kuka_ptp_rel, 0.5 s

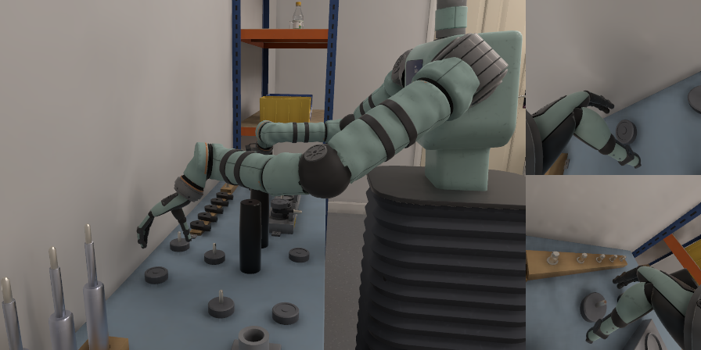R joints 31 43 -20 74 41 -94 103, 541 -465 57, -1 0 -100, 50 -87 0, 81, tips 13 -8 104, 18 87 105, 3 86 105. L joints 52 32 -45 69 46 -83 89, 623 215 81, -1 -1 -100, -92 -39 1, 81, tips 13 8 104, 18 -86 105, 4 -87 105. Torso joints 286. Base. Camera 287 1020 451, 15 -96 -25, -99 -15 1

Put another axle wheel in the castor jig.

R: PTP_REL {A1 -0.07, A2 0.02, A3 0.03, A4 0.16, A5 0.02, A6 -0.10, A7 0.07}
L: PTP_REL {A1 0.93, A2 -1.90, A3 0.29, A4 -9.38, A5 -3.24, A6 4.28, A7 1.59}
